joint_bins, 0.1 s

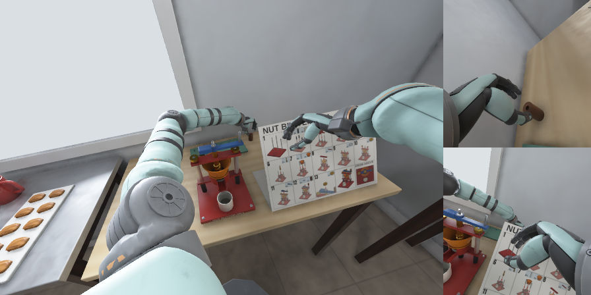R joints 99 16 -59 79 106 -58 48, 427 242 1109, -32 39 -86, 54 82 17, 26, tips 13 20 105, 20 59 105, 6 59 105. L joints 57 83 -67 66 104 -24 9, 604 573 902, 22 3 -98, -97 -11 -22, 40, tips 13 -13 105, 17 -66 105, 3 -66 105. Torso joints 231. Base. Head 55 35. Camera 118 75 1366, 39 67 -63, 81 -57 -12

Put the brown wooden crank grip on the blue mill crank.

128 128 128 128 128 128 128 83 128 128 128 128 128 128 128 128 128 123 124 132 123 134 130 117 127 128 128 128 128 128 128 128 128 128 128 128 128 128 128 128
